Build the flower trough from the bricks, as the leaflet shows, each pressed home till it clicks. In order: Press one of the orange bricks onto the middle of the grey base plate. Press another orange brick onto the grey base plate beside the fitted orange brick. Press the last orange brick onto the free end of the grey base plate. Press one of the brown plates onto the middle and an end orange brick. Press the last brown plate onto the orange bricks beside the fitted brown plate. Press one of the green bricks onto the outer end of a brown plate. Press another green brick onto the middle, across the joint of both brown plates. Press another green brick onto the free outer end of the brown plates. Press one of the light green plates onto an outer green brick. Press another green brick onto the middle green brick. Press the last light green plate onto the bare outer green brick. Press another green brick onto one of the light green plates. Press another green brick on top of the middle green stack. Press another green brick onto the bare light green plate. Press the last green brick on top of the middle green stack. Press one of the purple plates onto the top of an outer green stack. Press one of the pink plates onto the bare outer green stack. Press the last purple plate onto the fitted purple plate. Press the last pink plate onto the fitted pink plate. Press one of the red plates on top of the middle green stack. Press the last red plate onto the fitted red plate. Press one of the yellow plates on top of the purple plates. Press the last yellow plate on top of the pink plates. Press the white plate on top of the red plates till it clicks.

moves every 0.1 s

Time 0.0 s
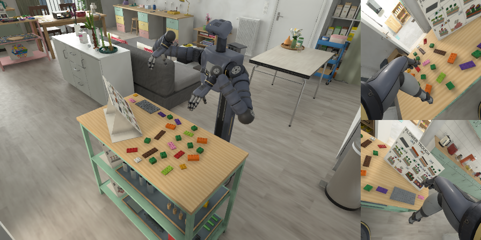C535 R466644622500600500416500446096t515488623i521606624m504606625r487607622l472604602e459637700 L530668535500600500584500554096t515512623i521394624m504394625r487393622l472396602e600675516

hold
L500502496500499500500e507497499
L500507489500498500500e519492497
L503516482500494500500e532488497
L507525477500489500500e543484498
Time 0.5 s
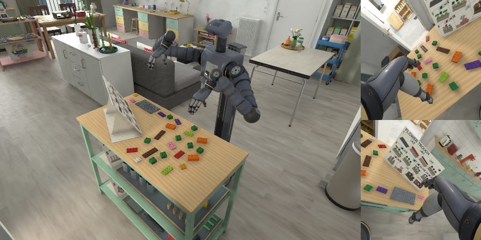C535 R466645622500600500416500446096t515488623i521606624m504606625r487607622l472604602e459637700 L531673529501600500580499559096t515512623i521394624m504394625r487393622l472396602e608672515

L511531476500485500500e549480499
L514534477500483501500e541484504
L513532480500482501500e529494505
L510530483500482500500
L508528486499482500500
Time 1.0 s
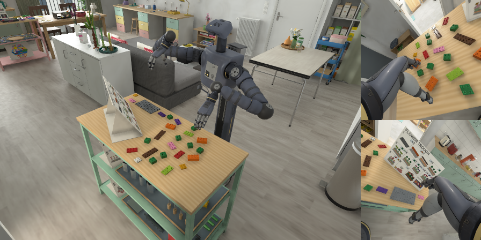C535 R466644622500600500416500446096t515488623i521606624m504606625r487607622l472604602e459637700 L537689519500600501560499580096t515512623i521394624m504394625r487393622l472396602e626666517

L506525488499482500500
L504523491500481500500
L503522493500481500500
L502521495500483500500
L501518496500485500500
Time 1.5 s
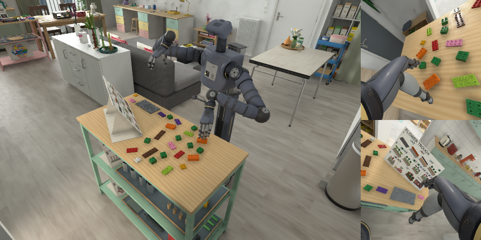C535 R466644622500600500416500446096t515488623i521606624m504606625r487607622l472604602e459637700 L539702514500600500527500596096t515512623i521394624m504394625r487393622l472396602e623674519

L500514498500489499500
L500511499499494499500
L500507500499497500500
L500503500500499500500
hold
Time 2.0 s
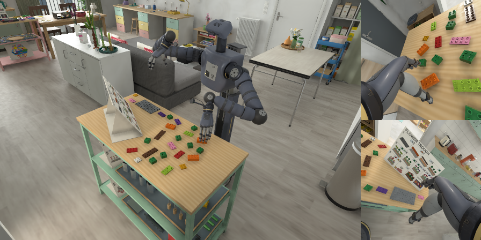C535 R466644622500600500416500446096t515488623i521606624m504606625r487607622l472604602e459637700 L539707513500600500519500598096t515512623i521394624m504394625r487393622l472396602e621678520

L500500500
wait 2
Li501500500r500511501l500502501
Li502500500m501500500r500542494l502524507
Li502500500m502500500r502563467l506554496
Lr503549448l507560468
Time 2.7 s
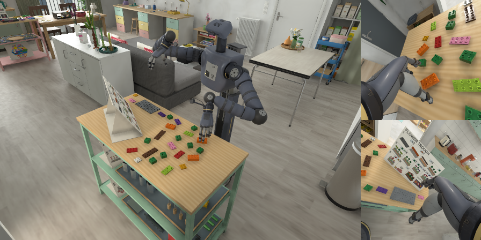C535 R466644622500600500416500446096t515488623i521606624m504606625r487607622l472604602e459637700 L539707513500600500519500598096t515512623i523395624m505394625r488439612l474425609e621678520

Lr502522458l505537455
Lr501503481l501510466
Ll500500486
Lt500499500i500502501m500501500r500499495l500499494
L500501501t500491501i500512501m500509500
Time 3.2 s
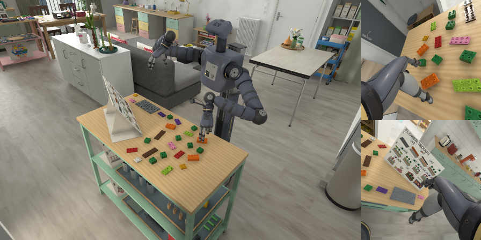C535 R466644622500600500416500446096t515488623i521606624m504606625r487607622l472604602e459637700 L539707513500600500519500598096t515511623i523396625m506395625r490460568l478461561e621678520

L500503501t500489501i500514501m500512500
L501508500t500486501i501511500m500512500
L501513500t500488500i501510500m500512500
L500517500t500487500i500511500m500512500
L500518500t500488500i500511500m500512500
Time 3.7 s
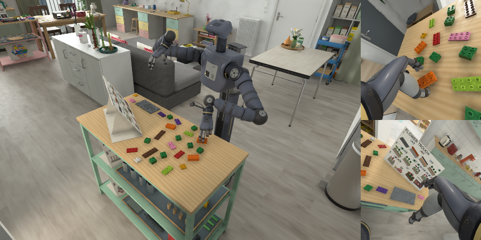C535 R466644622500600500416500446096t515488623i521606624m504606625r487607622l472604602e459637700 L540712513500600500519500598063t515493624i524416626m506413625r490460566l478461560e622679521

L500513501t500495500i500504500m500505500
L500504501t500497500i500503500m500504500
L500499500t500498500i500503500
Lt501487499i499508499m500507499r500500497l500500498
Lt500496500i500502500m500503500r500500499l501500500
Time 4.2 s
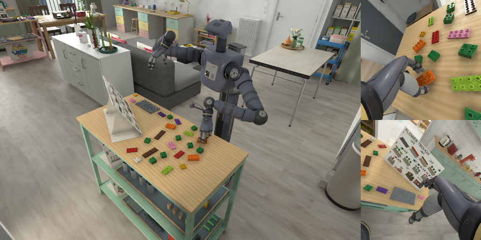C535 R466644622500600500416500446096t515488623i521606624m504606625r487607622l472604602e459637700 L540715513500600500519500598040t516480624i523426625m506424625r490460565l478461559e623680522

Lt500502500i500497500m501499500r500500501
Ll500500501
Lm500498500
L500502500
L500504500
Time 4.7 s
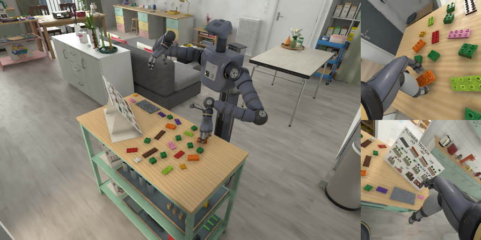C535 R466644622500600500416500446096t515488623i521606624m504606625r487607622l472604602e459637700 L540715513500600500519500598048t515484624i524421625m506421625r490460566l478461560e623680522

L500505501
L500505501
L500505500
L500504500
L500504500
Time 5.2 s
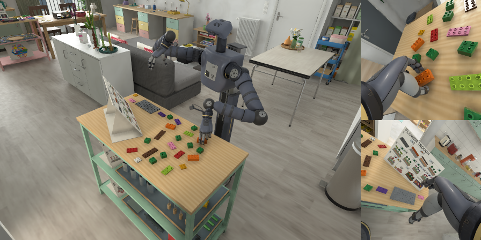C535 R466644622500600500416500446096t515488623i521606624m504606625r487607622l472604602e459637700 L540718514500600500519500598048t515484624i524421625m506421625r490460566l478461560e623681523

L500505500
L500505500
L501504500
L500500500
hold
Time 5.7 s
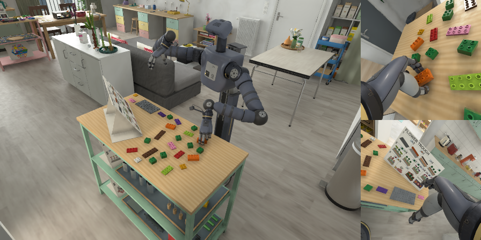C535 R466644623500600500416500446096t515488623i521606624m504606625r487607622l472604602e459637700 L539719514500600500519500598048t515485624i524421625m506421625r490460566l478461560e623681523

hold
hold
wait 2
L501497500t500494500i500505500m500505500
L501495500
L500496500i500505500m500505500
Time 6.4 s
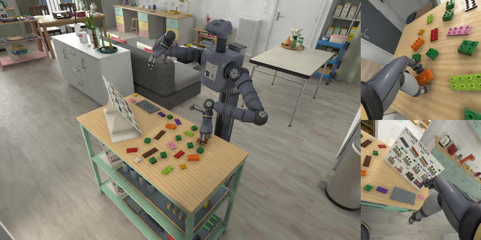C535 R466644622500600500416500446096t515488623i521606624m504606625r487607622l472604602e459637700 L540718514500600500519500598040t515481624i524425625m506425625r490460566l478461560e623681523

Lt500496500i500505500m500505500
Lt500496500i500505500m500505500
Li500505500m500505500
Lt499496500i500505500m500505500
Lt499501500i500505500m500505500
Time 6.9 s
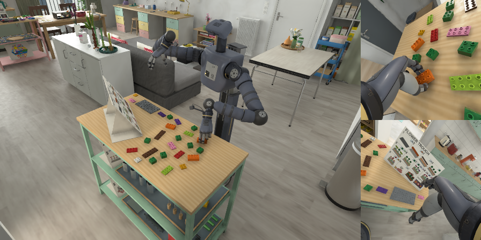C535 R466644622500600500416500446096t515488623i521606624m504606625r487607622l472604602e459637700 L540718514500600500519500598029t515476625i524432626m506432625r490460566l478461560e623681523

Lt500495499i500502499m500502499r500500499
Lt501485496i499505498m500505498r500500497l501499498
Lt503475493i499509497m500508496
Lt503475493i499511497m500510496r500500497l501500497
Li499512497m500511496r500500497l501500498
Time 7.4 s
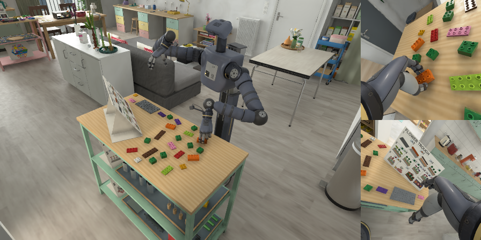C535 R466644622500600500416500446096t515488623i521606624m504606625r487607622l472604602e459637700 L540718514500600500519500598026t515474624i524433625m506433625r490460563l479460557e623681523

Lt502477493r500500497l500500498
Lr500500497l500500498
Lr500500497l500500498
hold
L500499500r500499497l500499498
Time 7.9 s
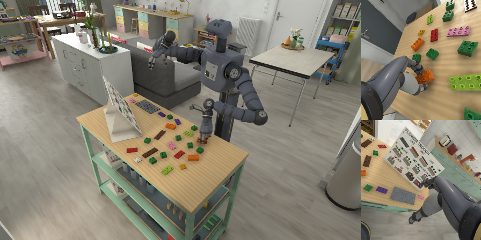C535 R466644622500600500416500446096t515488623i521606624m504606625r487607622l472604602e459637700 L540718514500600500519500598026t516474624i524433625m507433625r490460559l479460554e623681523

L500494500
L501488500
L501483498500504500500r499499499l500499498
L502480497500508500500
L504478495500509501500
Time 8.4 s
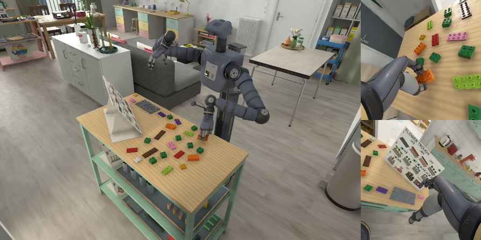C535 R466645622500600500416500446096t515488623i521606624m504606625r487607622l472604602e459637700 L540710513500600500526500597026t516474624i524433625m507433625r490458557l478459551e624677521

L505478494500508501500t503477493r500498499
L503484494
L500491494500502500500
hold
L499499499
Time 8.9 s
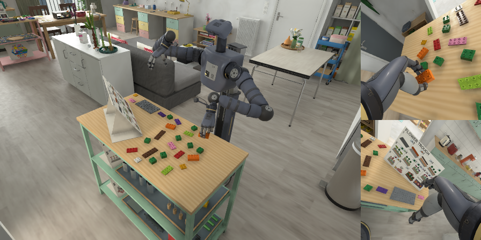C535 R466645622500600500416500446096t515488623i521606624m504606625r487607622l472604602e459637700 L541704510500600500532500595026t516474624i524433625m507433625r490457556l478459551e628671520

hold
hold
hold
R500497500e500497500 L500497500e500495499
R500491500e500491500 L500491500e500489499
R500484500e500484500 L500484500e500484500
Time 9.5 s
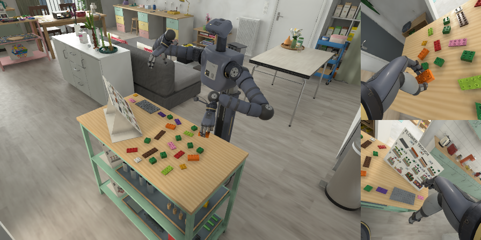C535 R466643622500600500416500446096t515488623i521606624m504606625r487607622l472604602e459635700 L541702510500600500532500595026t516474624i524433625m507433625r490457556l478459551e628669519

R500478500e500480499 L500478500e499481500
R501475501e500478498 L500475500e499480500
R500476501e500478499 L500476500e499479500
R500477500e500478500 L500477500e500478500
R500479500e500478500 L501478500e500478500
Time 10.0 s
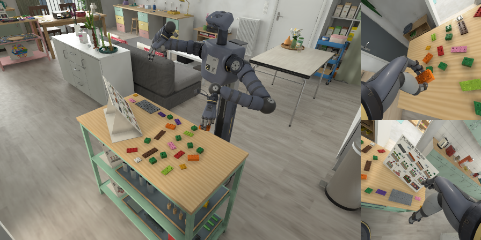C535 R466630622500600500416500446096t515488623i521606624m504606625r487607622l472604602e459623699 L541689510499600500532500595026t516474624i524433625m507433625r490457556l478459551e628658519

R500479500e500479500 L501479501e500479500
R500481500e500480500 L500482501e500480500
R500479500e500479500 L500480500e499479500
R500480500e500479500 L500479500e500479500
R500480500e500480500 L500479500e500479500
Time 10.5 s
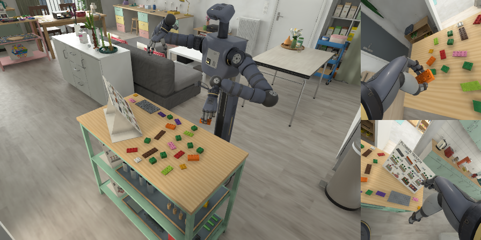C535 R466618622500600500416500446096t515488623i521606624m504606625r487607622l472604602e459612699 L541677510499600500532500595026t516474624i524433625m507433625r490457556l478459551e628646519

R501481500e500480500 L500480500e500480500
R500480500e500480500 L500480500e500480500
R500480500e500480500 L500480500e500480500
R500482500e500481501 L500482500e500480500
R500486500e500484502 L500487500e501482501
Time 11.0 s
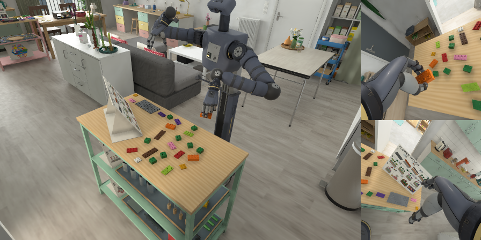C535 R466608622500600500416500446096t515488623i521606624m504606625r487607622l472604602e459601700 L541667510499600500532500595026t516474624i524433625m507433625r490457556l478459551e628635519

R500492501e500491502 L500493500e501489501
R500498501
hold
hold
hold
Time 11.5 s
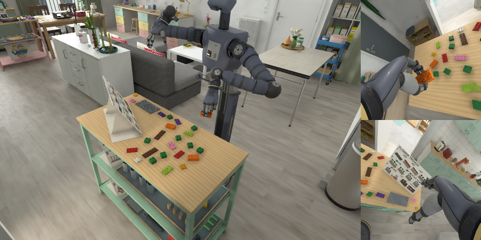C535 R466607622500600500416500446096t515488623i521606624m504606625r487607622l472604602e459599700 L541666510499600500532500595026t516474624i524433625m507433625r490457556l478459551e628633520

hold
B500500497
B500500490
B500500480
L499499501 B500500469
R499500502 B500500460
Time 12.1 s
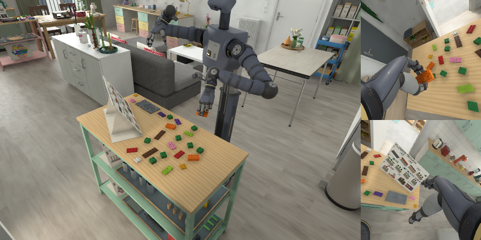C535 R465606629500600500413500451096t515488623i521606624m504606625r487607622l472604602e462599707 L534666512499600500537500593026t516474624i524433625m507433625r490457556l478459551e621633517

B500500451
B500500444
L499499501 B500500437
Lt504476493 B500500431
R500500501 B500500426
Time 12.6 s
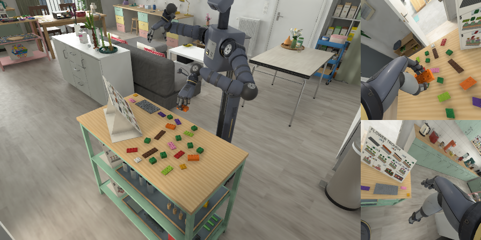C535 R463606652500600500405500468096t515488623i521606624m504606625r487607622l472604602e477599732 L508666525499600500554500584026t516474624i524433625m507433625r490457556l478459551e591633513

L500500501 B500500422
R501499502 B500500420
R501499501 B500500419
B500500419
Lt501477492i498513496 B500500421
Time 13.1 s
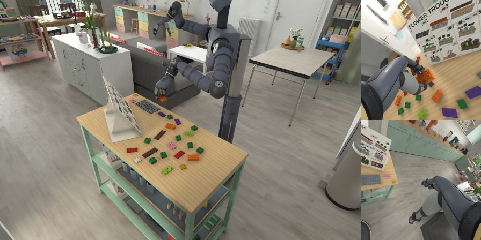C535 R471606692500600500400500501096t515488623i521606624m504606625r487607622l472604602e507599761 L472666557500600500578500562026t518474624i524433625m507433625r490457556l478459551e550633517

B500500424
B500500428
B500500433
B500500439
B500500446
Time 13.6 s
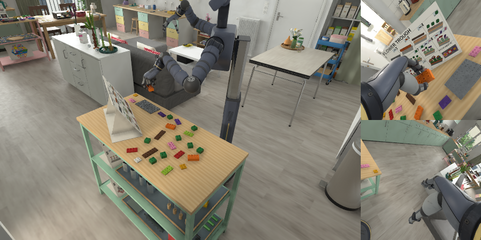C535 R484606718500600500403500525096t515488623i521606624m504606625r487607622l472604602e539599777 L453666587500600500591500542026t517474624i524433625m507433625r490457556l478459551e517633531

R500500499 B500500455
L500500499 B500500464
L500500498 B500500474
B500500484
R499499498 L501500498 B500500494
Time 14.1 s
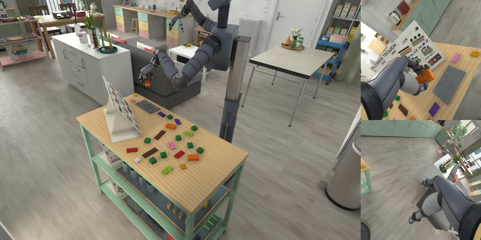C535 R495607732500600500408500538096t515488623i521606624m504606625r487607622l472604602e555599782 L446666606500600500596500528026t517474624i524433625m507433625r490457556l478459551e503633540

hold
hold
hold
hold
hold
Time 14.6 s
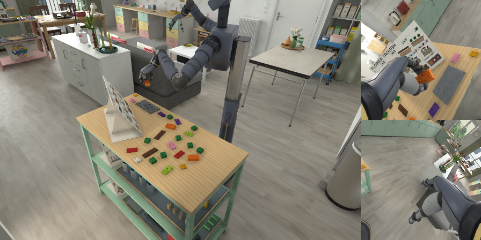C535 R495606732500600500408500539096t515488623i521606624m504606625r487607622l472604602e555599782 L446666606500600500596500528026t517474624i524433625m507433625r490457556l478459551e503633540

L501507503500498500500
L502516507500496500500
L499528510500493500500
L495538512500489500500
L493547513500485500500
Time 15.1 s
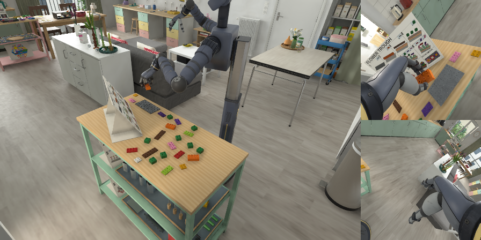C535 R495606732500600500408500538096t515488623i521606624m504606625r487607622l472604602e555599782 L445675609499600500593500536026t517474624i524433625m507433625r490457556l478459551e502642546

L492551512500483500500
L495553509500482500500
L499553507499482500500t500477493m499511496e504528526
L501547504499483500500e504523522
L501538502500486500500
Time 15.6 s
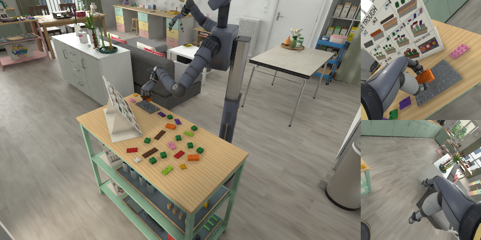C535 R495606732500600500408500538096t515488623i521606624m504606625r487607622l472604602e555599782 L443703614500600500577500563026t516474624i524433625m507433625r490457556l478459551e503659561

L501528500500492500500
L501519499
L501509498
hold
L500500500
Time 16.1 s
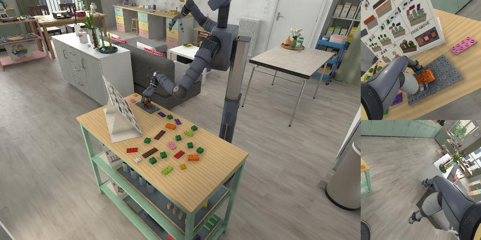C535 R495606732500600500408500539096t515488623i521606624m504606625r487607622l472604602e555599782 L443714614500600500571500571026t515474624i524433625m506433625r490457556l478459551e505663564

hold
hold
L499501500
L498503500
L499504500
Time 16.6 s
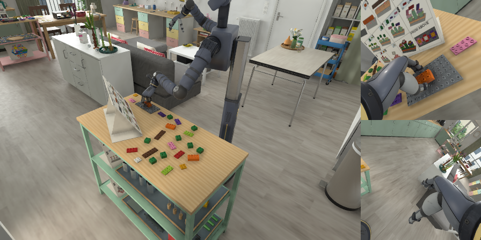C535 R495606732500600500408500539096t515488623i521606624m504606625r487607622l472604602e555599782 L443715614500600500571500571026t515474624i524433625m506433625r490457556l478459551e505663564

L499503499t503477493i498512497
L500501499
L501501499
L501501500
L501501501
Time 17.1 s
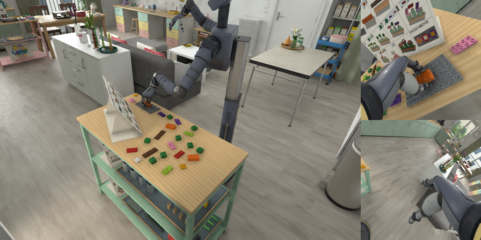C535 R495606732500600500408500539096t515488623i521606624m504606625r487607622l472604602e555599782 L443715614500600500571500571026t516474624i524433625m506433625r490457556l478459551e505663564

L500501501
L500501500
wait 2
Lt501482495i499509497m499509497
L500500500t500494499i500503499m500503499
L500496500t500501500i500499500m500499500
L500492500t500502500i500498500m500498500
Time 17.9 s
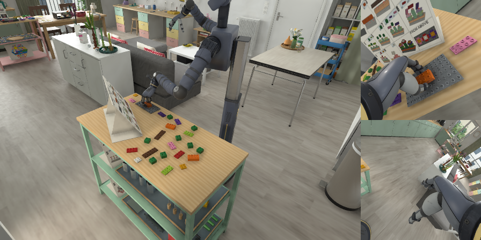C535 R495606732500600500408500539096t515488623i521606624m504606625r487607622l472604602e555599782 L443714614500600500571500571029t516476624i524432625m506432625r490457556l478459551e505663564

L499487500t500503500i500497500m500497500
L500484500t500503500i500496500m500496500
L500488500t500506500i500493500m500493500r500502503l500501504
Lr500501503l500501503
L500500500r500502506l501502506
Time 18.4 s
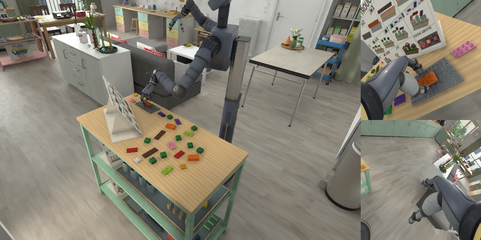C535 R495606732500600500408500539096t515488623i521606624m504606625r487607622l472604602e555599782 L443709614500600500571500571043t516482624i524424625m506424625r490458559l478460554e504662563

Lt499501500r500501504l501500503
Lt499494500i500504500m500504500r500501506l501501505
L501500501t499487500i500512500m500512500
L502499502t500488500i500512500m500512500
L503499503t500489500i500513500m500512500
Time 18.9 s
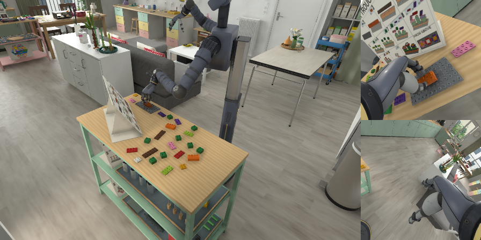C535 R495606732500600500408500539096t515488623i521606624m504606625r487607622l472604602e555599782 L443709615500600500571500571020t515471624i524435626m506435625r490459566l479461560e504662564

L503500503t500497500i500501500m500502500
L502501502t501495499i499503499m500503499l500500499
L502502502t500498500i500505500m500504500l501500500
L502504502t500497500i500505500l501500500
L503507502t500497500m500503500l500500501
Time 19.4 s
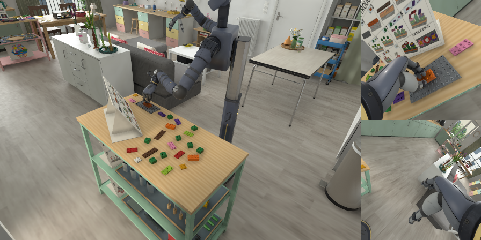C535 R495606732500600500408500539096t515488623i521606624m504606625r487607622l472604602e555599782 L444711616500600500571500571008t515465624i524442625m506442625r490459566l479461559e504663565

L502509501t500494499i499503499m500503499l500500499
L501510501t500498500i500501500m500501500l499500500
L502514501t500496499i500502500m500502500l500500499
L503519502500500499500t500496499i500501500m500501500r500500498l500499498e502503503
L504523503t500502500i501496501m500497502r500500501l501500500e502504503
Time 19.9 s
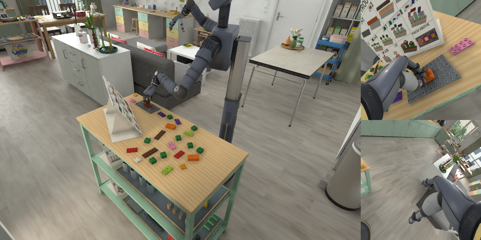C535 R496606732500600500408500538096t515488623i521606624m504606625r487607622l472604602e555599782 L444713616498600499570502571000t515460623i523447624m506446622r490459565l478461559e505664565

L505525503t500503501i501494502m500496504r500500501
L505525504i501495502m500494504
L505523504t501496499i500498501m500497503r500500499
L504518503t501494498i500499500m500498502r500500497l500499498
R494501500 L503510502t501493498i500501500l500500497
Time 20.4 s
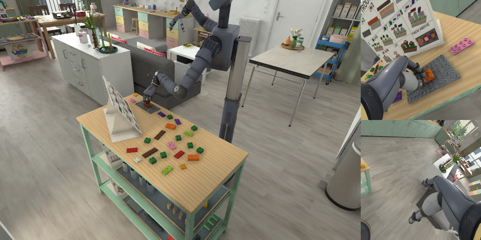C535 R496606732500600500408500538096t515488623i521606624m504606625r487607622l472604602e555599782 L444713616498600498570503571000t515459623i523446624m506445622r490459564l479461558e504664566

L502502501t501493498m500500502r500500497
L501495501t501494498i500502500m500501501r500500497l500500498
L501492500501500499500t501499500i500501500m500499501r500500497l500499498
R501499500 L501492499t501499500m501500500r500499498
L501495499t500507502i501497501m501498502r500500503l500500502
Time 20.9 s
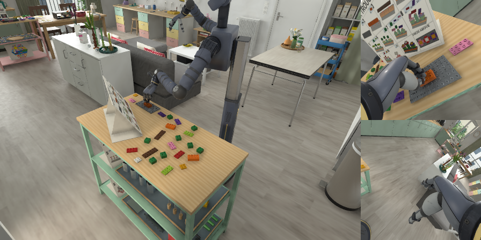C535 R495606732500600500408500539096t515488623i521606624m504606625r487607622l472604602e555599782 L445710616500600499570500571000t515457623i523446625m506444624r490459560l478460555e504663565

L500500500
Lm500499501r500500502
Lr500500502l500500502
Lr500500502
hold
Lt500503500i500498500m500498500r500500501l501500501
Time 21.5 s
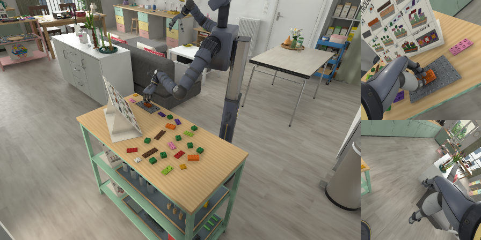C535 R495606732500600500408500539096t515488623i521606624m504606625r487607622l472604602e555599782 L445710616500600500570500571005t515463624i524443625m506443625r490460565l478461559e504663565

L500497500t500511500i500490500m500490500
L500492499t500519500i500482500m500482500
L499485493t500518500i500482500m500482500
L498479484500499500500t500512500
L496476470500496500500
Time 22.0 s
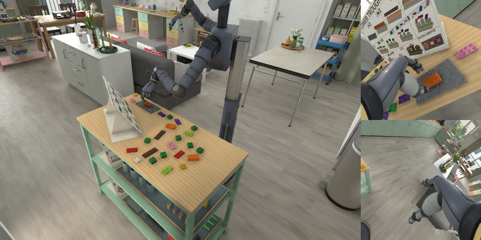C535 R495606732500600500408500538096t515488623i521606624m504606625r487607622l472604602e555599782 L444703611500600500569500572046t515484624i524423625m507422625r490460566l479461559e504661562

L494477457500494500500
L493481449500493500500e507474466
L494484446500492500500e509471465
L495486446500492500500e511469467
L496487446500492500500
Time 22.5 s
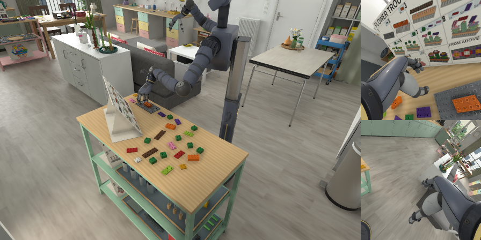C535 R495606732500600500408500538096t515488623i521606624m504606625r487607622l472604602e555599782 L442694586500600500560500580048t515485624i524422625m507422625r490460566l479461559e509647544

L497488445500492500500
L498490444500492500500
L500492453499493500500
L501494465499495500500
L502495473500496500500e501462489
